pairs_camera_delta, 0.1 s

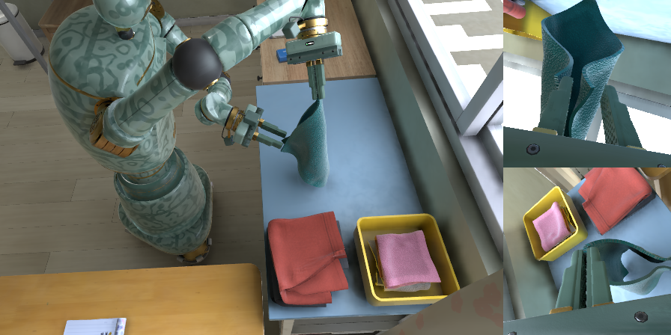R 149 -164 764, 15 97 21, -89 4 45, 3. L 79 -79 959, 92 40 3, 33 -79 51, 30. Base. Camera 1695, -6 -55 -83

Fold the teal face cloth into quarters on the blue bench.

R: position x=+0 y=+0 z=+0 rotation rx=+0.0 ry=+0.0 rz=+0.1 grip=-1 | L: position x=+16 y=+3 z=+0 rotation rx=+0.0 ry=+0.0 rz=+0.1 | base forward=+0 left=+0 turn_left=+0.0
